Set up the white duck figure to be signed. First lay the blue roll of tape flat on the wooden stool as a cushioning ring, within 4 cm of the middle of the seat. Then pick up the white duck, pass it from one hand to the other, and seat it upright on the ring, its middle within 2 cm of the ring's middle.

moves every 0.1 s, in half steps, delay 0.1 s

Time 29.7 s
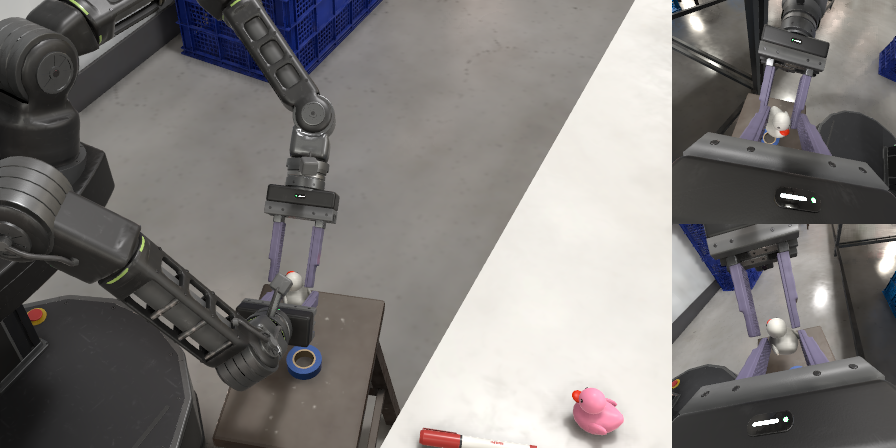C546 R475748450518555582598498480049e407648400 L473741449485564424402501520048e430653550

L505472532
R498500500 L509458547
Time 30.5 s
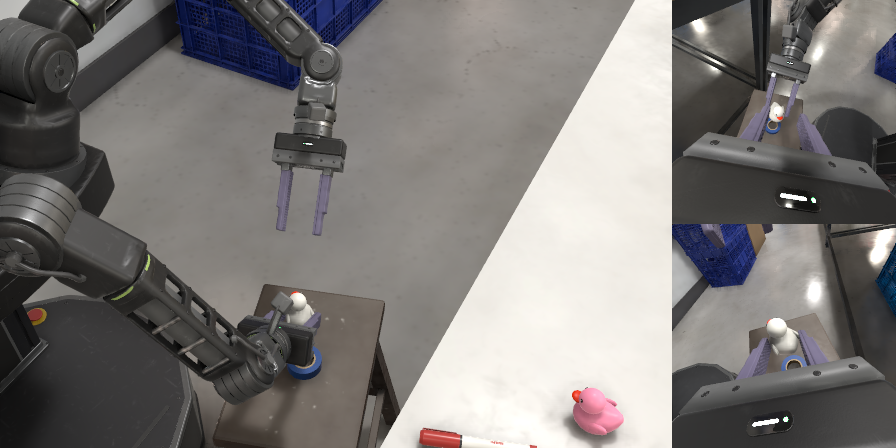C546 R476762447523559578596499472049e408655400 L476727466485564425402501520048e421643555

R503540492494508501500 L500486516
R502522498 L499490510
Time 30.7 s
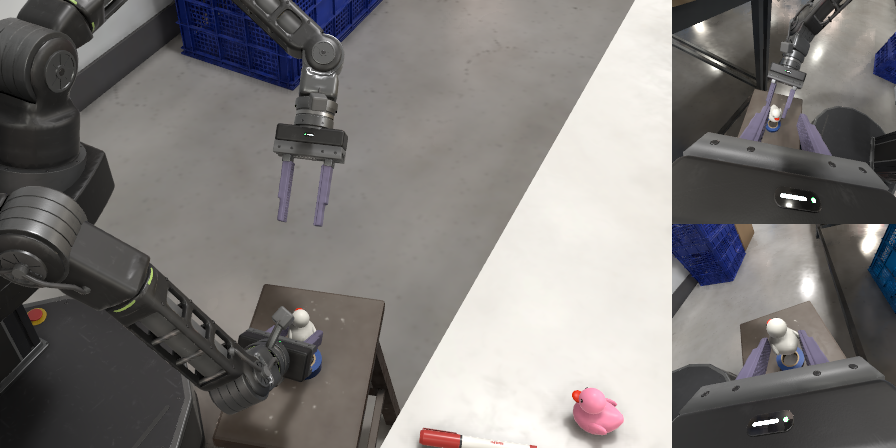C546 R477769445526561575594500467049e408659400 L477724469485564425402501520048e420642555

R498508500500502500500 L499494504
R498502498500502500500
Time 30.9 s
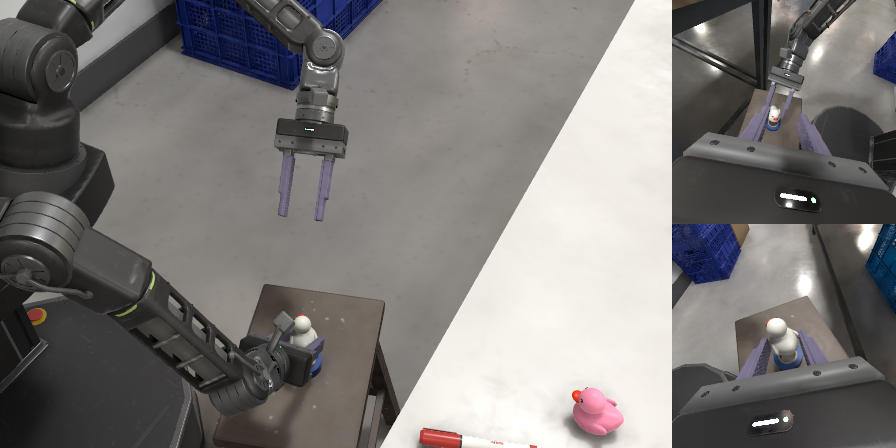C546 R477772445528562573594499465049e408661400 L477723470485564425402501520048e420642555

hold
hold
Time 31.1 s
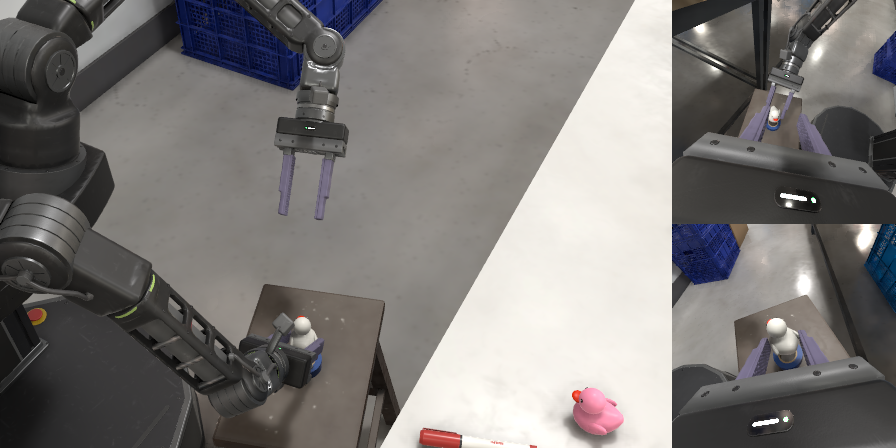C546 R477772445528562573593499465049e408661400 L477723470485564425402501520048e420642555

hold
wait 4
R498508500
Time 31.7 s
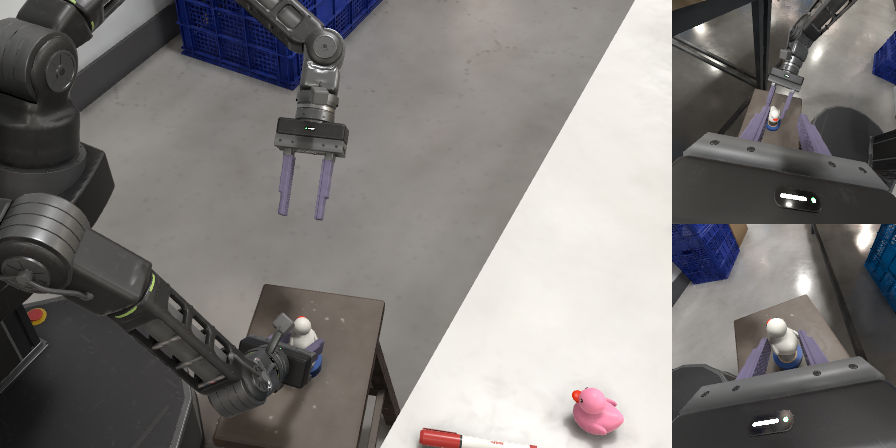C546 R477772445528562573593499465049e408661400 L477723470485564424402501520048e420642555

R496520501
R496530499
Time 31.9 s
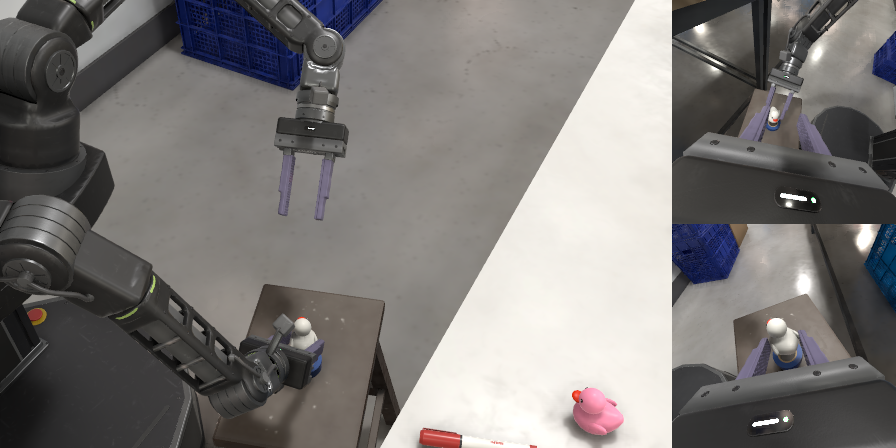C546 R477774445528562573594499465049e408662400 L477723470485564424402501520048e420642555

R496534499500500498500
R496532501
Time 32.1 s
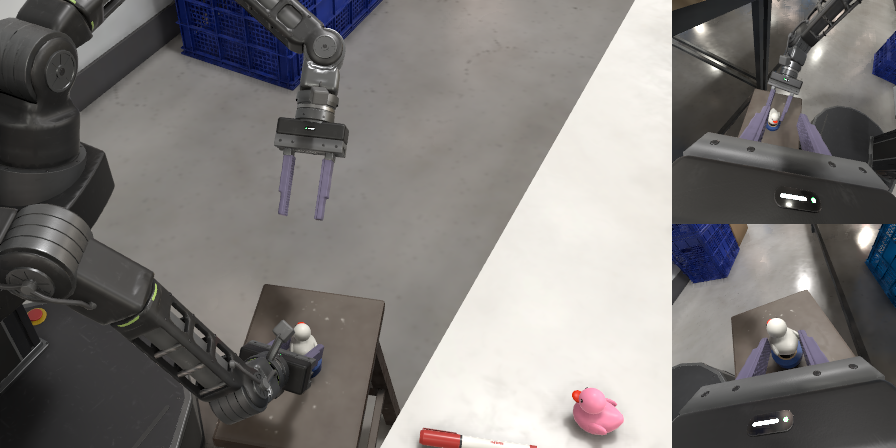C546 R477778445528562573594499465049e408666400 L477723470485564424402501520048e420642555

R498524500
R498516498
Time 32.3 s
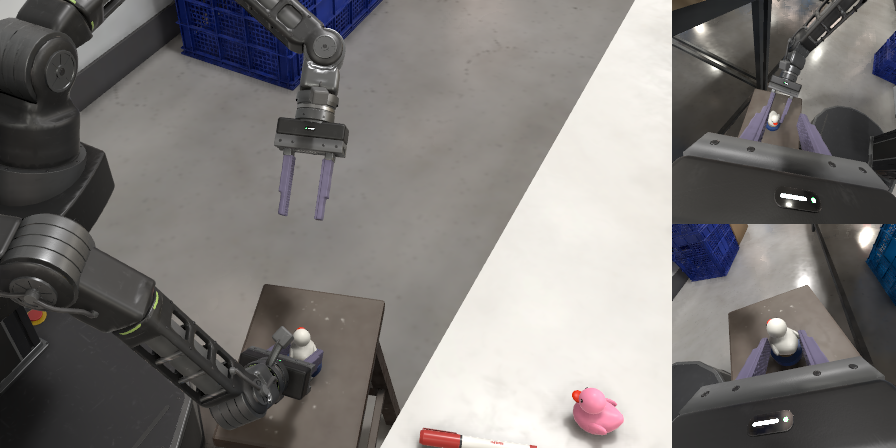C546 R476781445528562573594499465049e408669400 L477723470485564425402501520048e420642555

R498510498
hold
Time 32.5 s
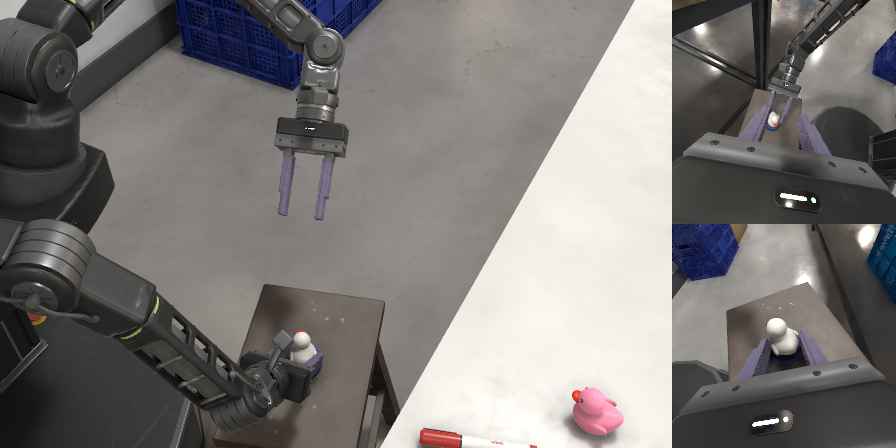C546 R476783445528562573594499465049e407672400 L477723470485564425402501520048e420642555

hold
hold
R498498500500500500523
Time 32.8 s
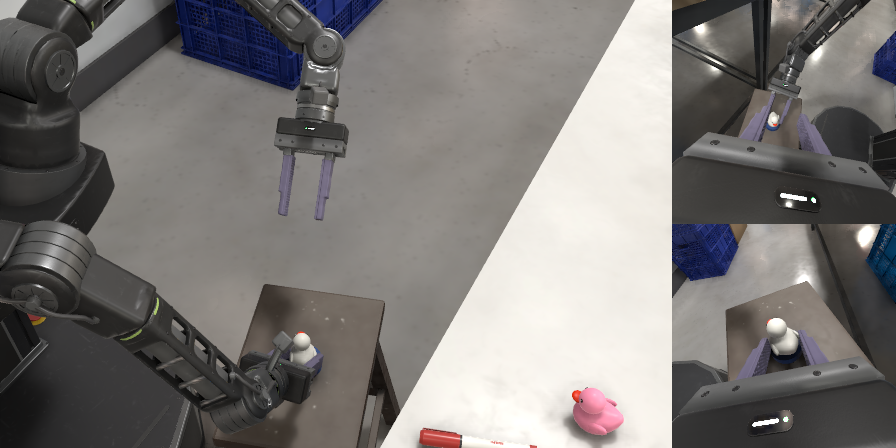C546 R476783445528562573594499465049e407672400 L477723470485564424402501520048e420642555

hold
hold
hold
